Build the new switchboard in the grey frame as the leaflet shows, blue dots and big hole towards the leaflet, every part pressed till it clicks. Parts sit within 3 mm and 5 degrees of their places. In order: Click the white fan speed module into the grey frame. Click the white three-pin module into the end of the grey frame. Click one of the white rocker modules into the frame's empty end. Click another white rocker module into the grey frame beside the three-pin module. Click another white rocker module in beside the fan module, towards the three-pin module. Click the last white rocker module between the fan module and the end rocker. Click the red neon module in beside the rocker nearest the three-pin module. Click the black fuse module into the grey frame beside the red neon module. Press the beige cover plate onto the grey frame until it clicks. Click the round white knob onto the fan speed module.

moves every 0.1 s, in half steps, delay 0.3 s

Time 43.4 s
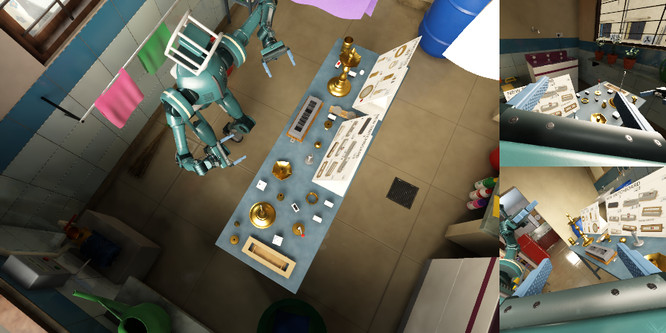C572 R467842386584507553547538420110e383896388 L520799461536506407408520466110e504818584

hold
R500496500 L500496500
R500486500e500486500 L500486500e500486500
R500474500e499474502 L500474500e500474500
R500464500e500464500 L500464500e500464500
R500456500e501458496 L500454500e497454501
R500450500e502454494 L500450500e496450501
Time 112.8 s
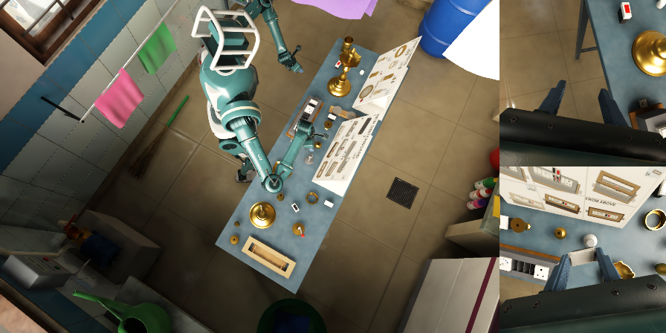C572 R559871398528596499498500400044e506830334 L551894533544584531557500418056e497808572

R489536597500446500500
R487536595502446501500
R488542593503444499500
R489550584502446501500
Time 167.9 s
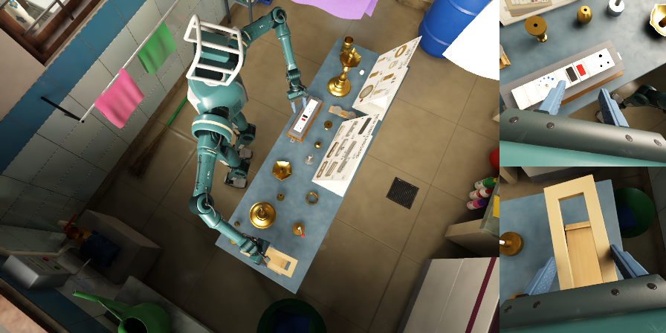C572 R502891256548585479461500408089e428799306 L547894465524585453411500455056e508811555

R506386529500476500500 L478500545499474502500
R509394547502476501500 L488500524500486500500
R513402565503476499500 L495502509
R516418583501478498500
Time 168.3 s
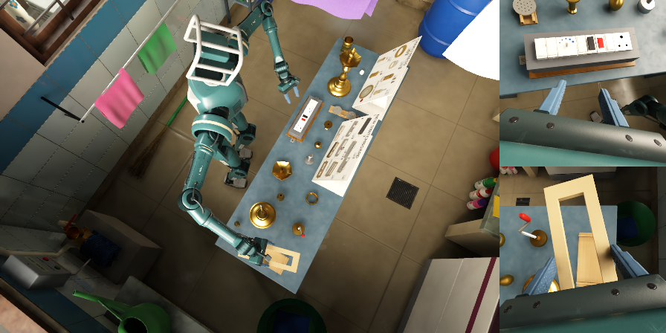C572 R502868258551585487476499403089e421792308 L540894479535585460425500434056e497811563

R518430596500478500500e470478516 L500500500
R519438602502476501500
R519442606502476501500
R520448611502476501500
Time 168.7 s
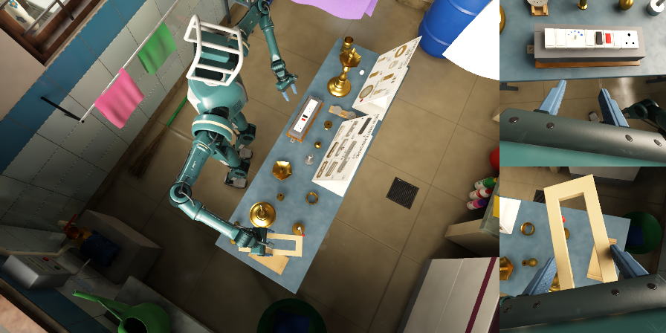C572 R505845274552585497496499400089e411783313 L538894482538585463430500429056e494811564

R520454611503476499500
R521468613503476499500
R522480618500476500500
R522496620500476500500e516514488
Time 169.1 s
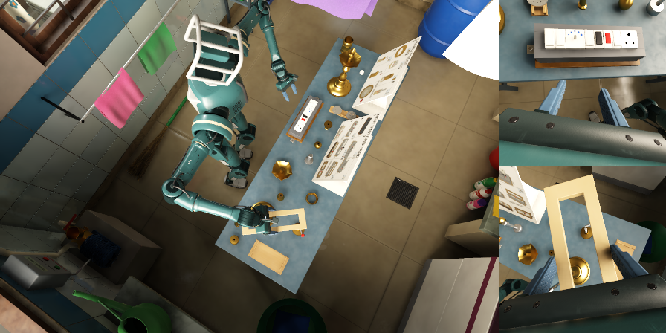C572 R508834295551586505512499401089e409780314 L538894482538585463430500429056e494811564

R521512622503476499500
R520524617503476499500
R519536613502476501500
R519542613502476501500
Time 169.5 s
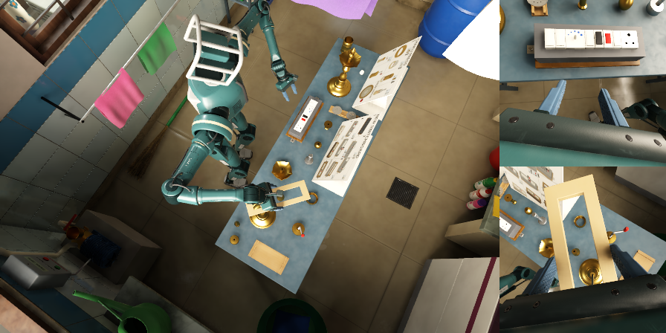C572 R512829321550586514530499404089e410780314 L538894482538585463430500429056e494811564

R516546610500476500500
R515560601500476500500
R513576588502478501500
R508590568502478501500
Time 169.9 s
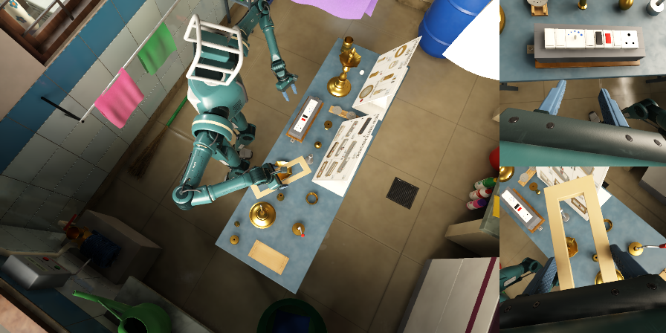C572 R517837347546586524547500412089e420788309 L538894482538585463430500429056e494811564

R506602548500476500500
R502612528500476500500
R498616512500478500500
R495620503500478500500
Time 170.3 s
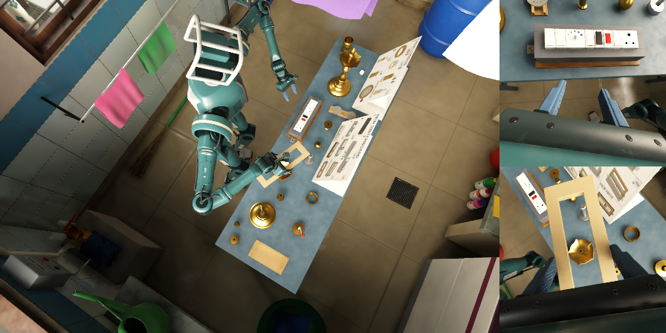C572 R519856367540586533564500423089e437808306 L538894482538585463429500429056e494811564

R496616501500478500500
R496596501500480500500
R496566499500486500500e512526508
R498536499e508510502
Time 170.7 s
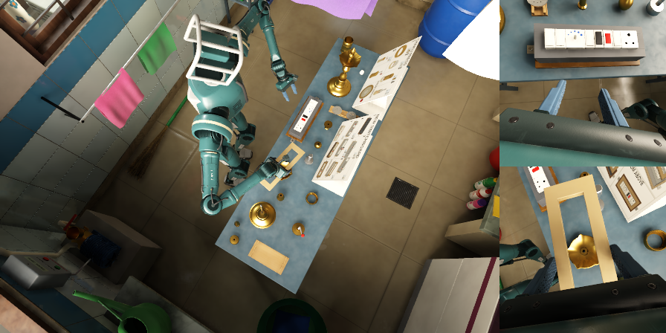C572 R519879370534586539575500434089e440816307 L538894482538585463429500429056e494811564

hold
hold
hold
hold
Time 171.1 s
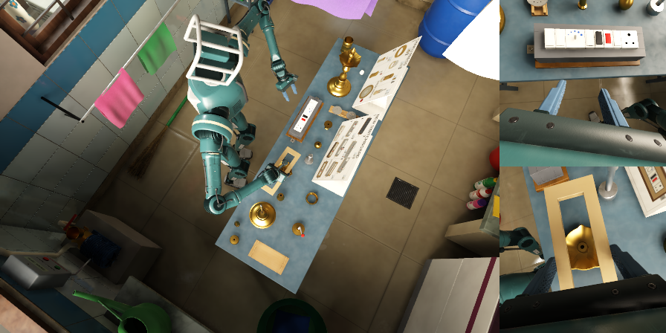C572 R519895370530585543582500442089e442823309 L538894482538585463429500429056e494811564

B500502499
B501506496
R500500500 B501510494
B501514491
B501518489
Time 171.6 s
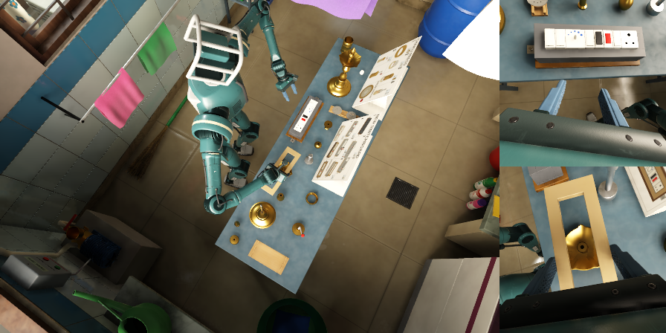C572 R519895371530585543581500442089e442823309 L539894482538585463429500429056e494811564

B502521487
B502524485
B502527483
B503529481
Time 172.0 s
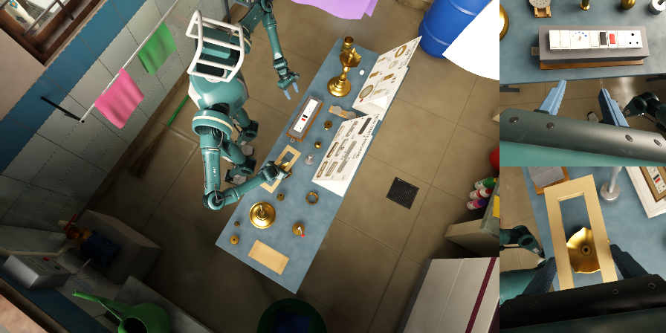C572 R518895374531585542580500440089e440823315 L541894485537585462428500431056e499811569

B503531480
B503533478
B503536477
B503536477
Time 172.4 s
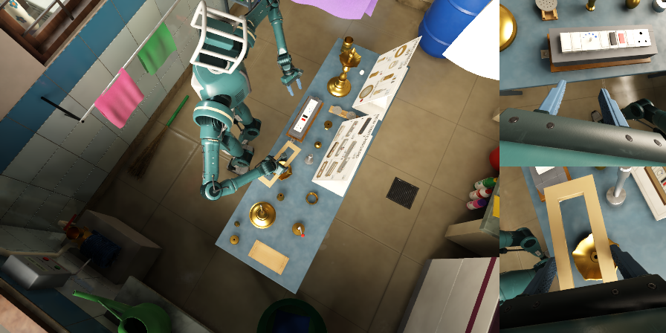C572 R518895381533585540577500436089e437823326 L546894492535585460424500435056e508811577

B504537477
B504537476
B504537476
B503537476
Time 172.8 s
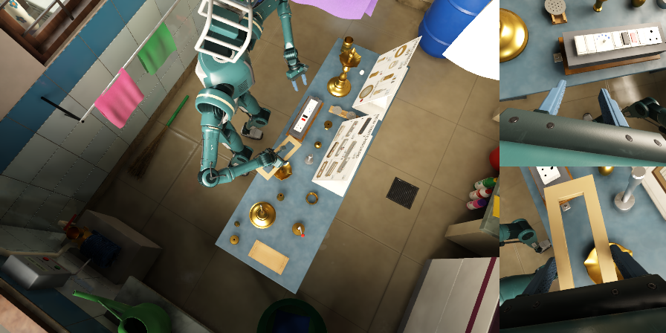C572 R518895391536585538572500431089e433823342 L554894499532585457420500440056e522811586

B503536477
B503534478
B503531480
B503530481
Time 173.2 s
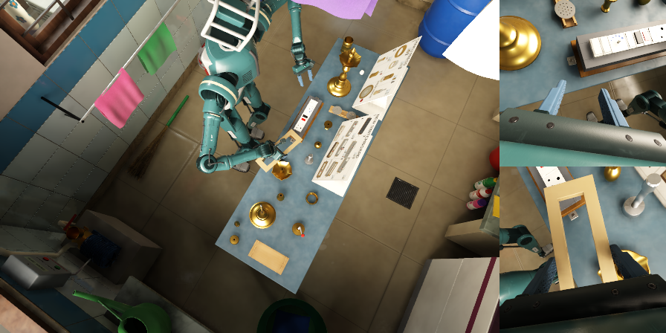C572 R518895402539585534566500425089e430823362 L563894507528585455415500447056e541811598

B502527483
B502524485
B502521487
B502518488
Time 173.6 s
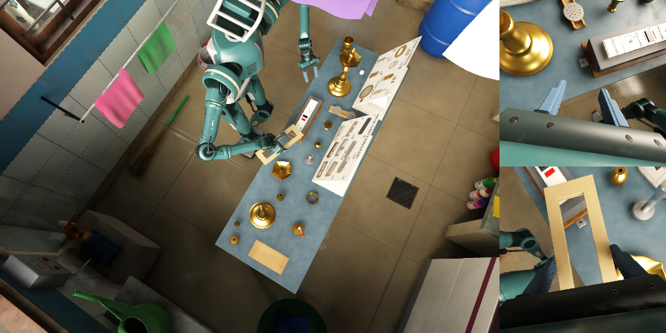C572 R520895410541585532562500421089e429823373 L570894512525585453412500452056e551811603

B501514491
B500510493
B500506496
hold
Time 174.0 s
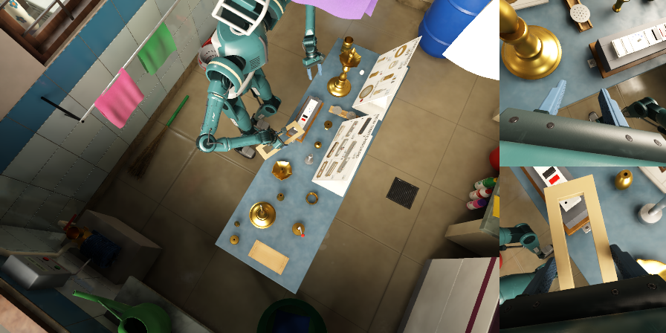C572 R521895416542585530558500419089e429823384 L576894516523585452410500456056e561811608

hold
hold
L500500500
hold
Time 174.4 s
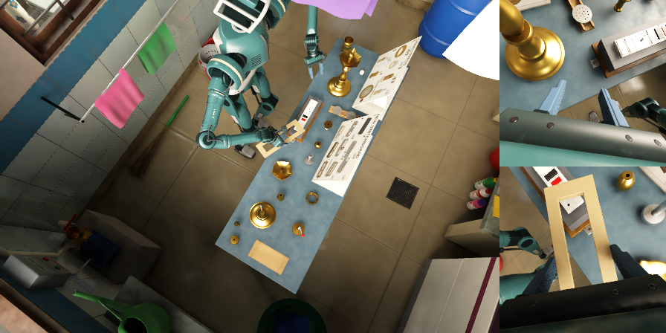C572 R521895418542585530557500418089e428823386 L577894516523585452410500457056e563811609

hold
R524488524500492500500 L516490522500496500486
R549478553500484500500 L536484547500490500500
R566476571500480500500 L553498565500488500500
R576482580500478500500 L567516573500486500500
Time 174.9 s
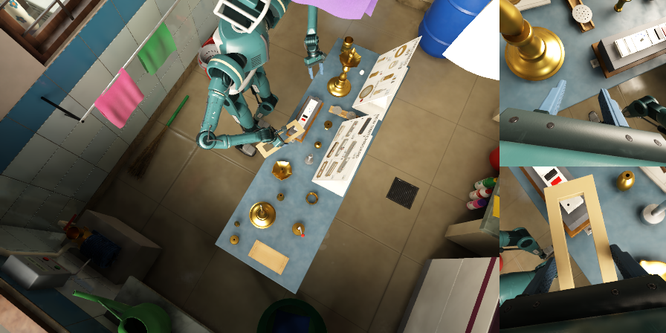C572 R521895417542585530557500418089e428823386 L577894516523585452410500457056e563811609

R581494584501476498500 L582524565500484500500
R582508588501476498500 L595526550500484500500
R578522585501476498500 L604522530498486499500
R572534577500476500500 L606518516501486498500
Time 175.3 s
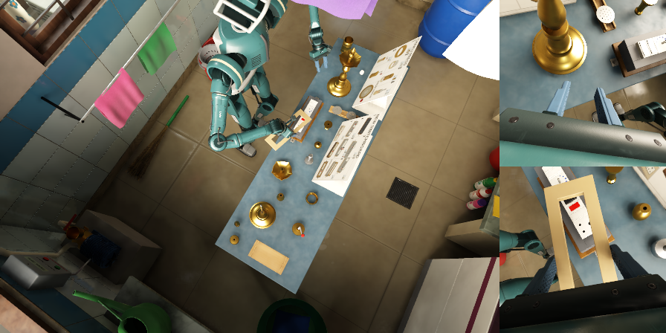C572 R537890434537585537570500429089e449837389 L590894531527585455415500448042e556806616

R563540568500478500500 L610516505501484498500e543510457
R550536555501482498500 L611514499500484500500e548510448
R532526537501488498500 L612512497501484498500e544514445
R519514520 L610514496501484498500
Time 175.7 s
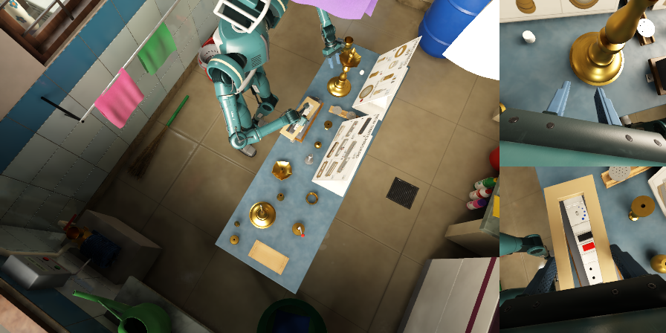C572 R551895451530585543581500442089e466845396 L610899537532585457420500440042e560808612

R508506509 L610520496500484500500
R502502501500500500500 L603526498502486501500
L580532498503488499500
L552534500501490498500
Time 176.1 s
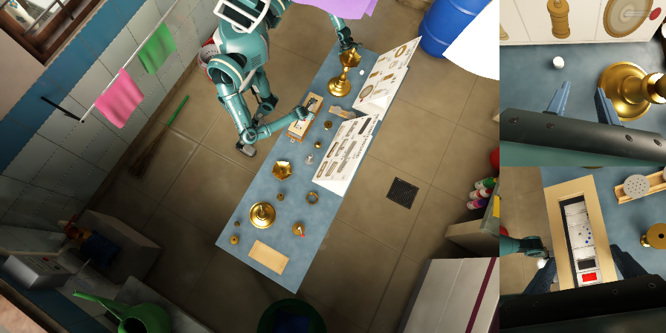C572 R560901460526585545586500450089e477849403 L635902537537584461428500431042e570811600

L525524501500494500500
hold
hold
hold
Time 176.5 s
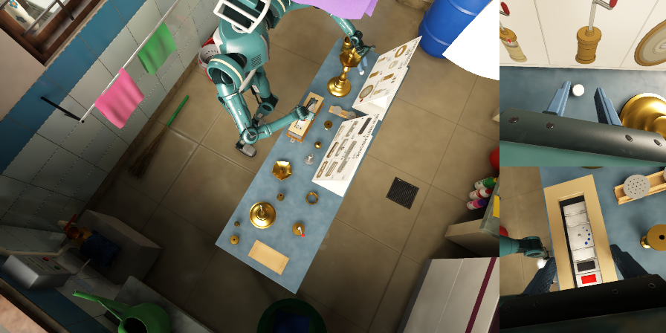C572 R560901460526585545587500450089e477849403 L653908536540584465434500425042e576820586

hold
hold
hold
R498500499
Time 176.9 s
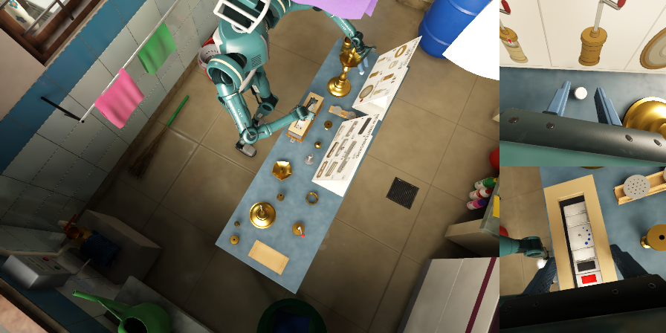C572 R560901460526585545587500450089e477849403 L654909536540585465435500424042e576821585

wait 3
R503502499
R503504499500498500500
R502506501
R500508500
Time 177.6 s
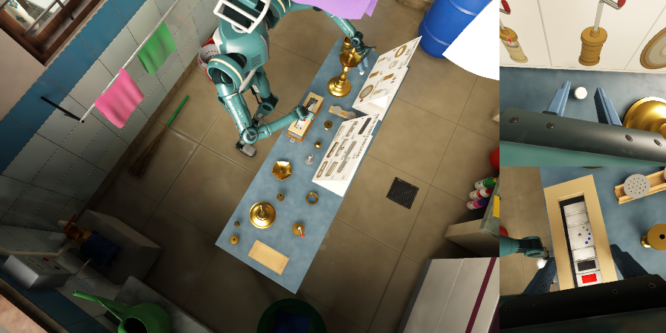C572 R560901460526585545586500450089e477849403 L654909536540585465435500424042e576821585

R500512500
R500516500
R500518500
R498518499
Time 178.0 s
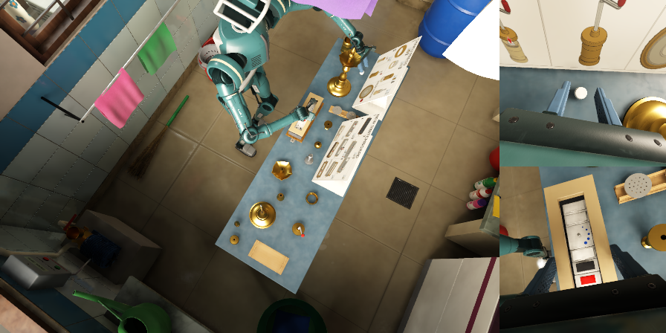C572 R560903460526585545587500451089e477850403 L654909536540585465435500424042e576821585

R498522499
R500524500
R498526499
R498532499
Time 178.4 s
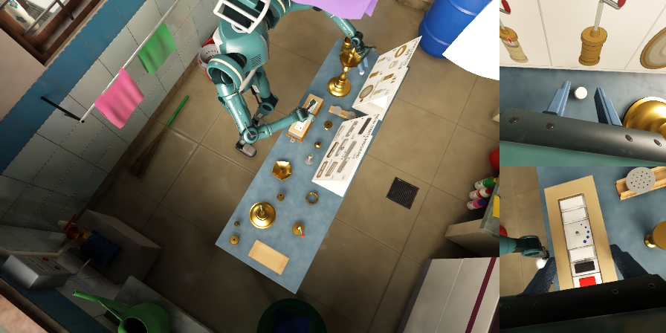C572 R560907460526585545587500450089e477851405 L654909537541585465435500424042e576821585

R498532499
R500528500
R500514500 L502504501
R500502500
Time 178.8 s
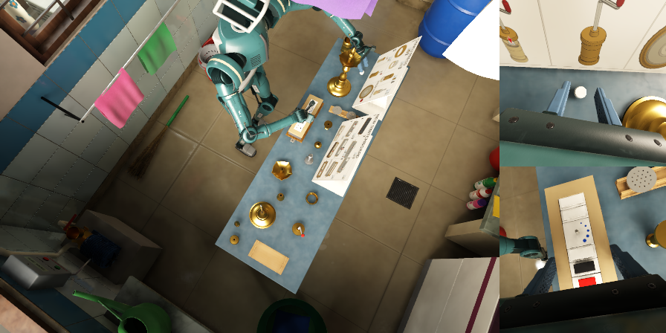C572 R560907460527584547587500450089e477851405 L653909536541584465435500424042e576821585

R500498500
L500498500
hold
hold
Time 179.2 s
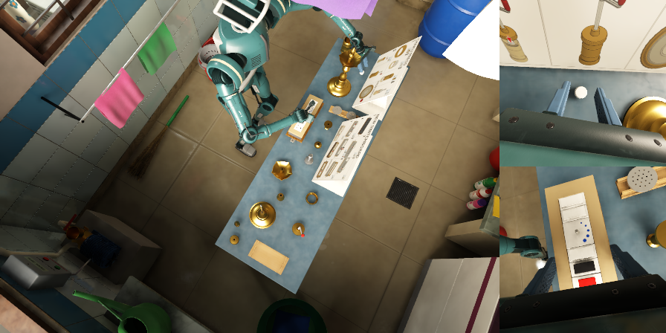C572 R560907460527585546587500451089e477851405 L653910537540585465435500424042e576821585

L501522498
L501542496
L501540496
L501524498
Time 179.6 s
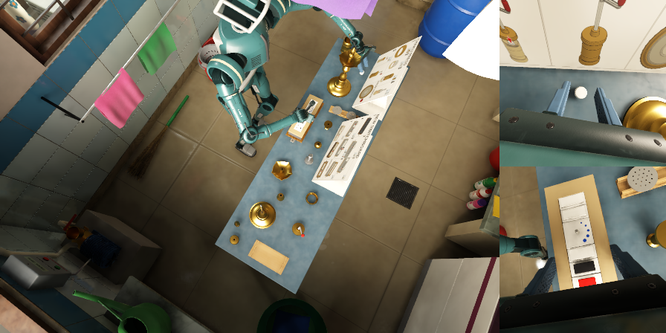C572 R560907460526585546587500451089e477851405 L654909537540585465435500424042e576821585

L500512500
hold
hold
R500498500500500500515 L500500500500500500476
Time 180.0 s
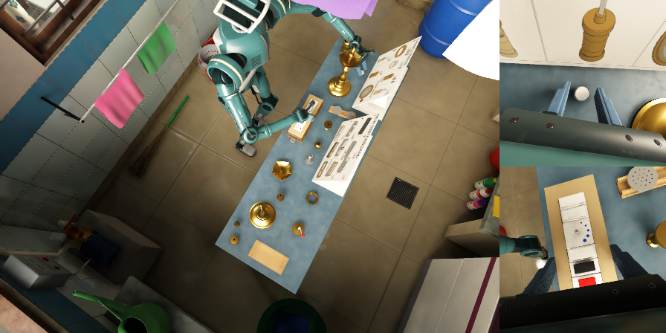C572 R560907460526585546587500451089e477851405 L654917536540585465435500424042e575828580

hold
hold
hold
hold
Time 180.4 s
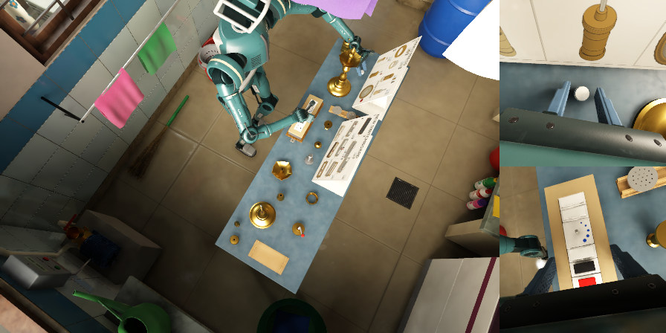C572 R560907460527585546587500451093e477851405 L654918536540585465435500424038e575828580

hold
R500498500 L500494500500500500494
R500480500 L500470500
R500462500 L500450500
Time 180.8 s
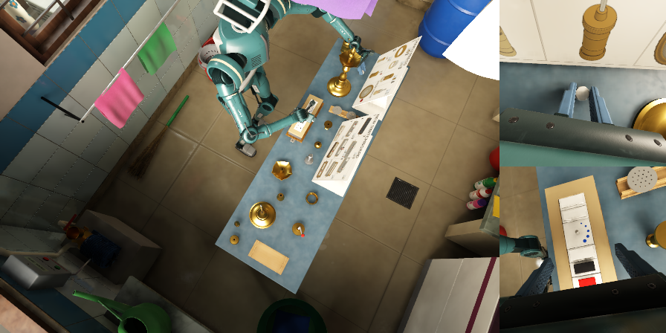C572 R560907460526585546587500451104e477851405 L654918536540585465435500424022e575828580

R500472500 L500462500
L498488499
hold
hold
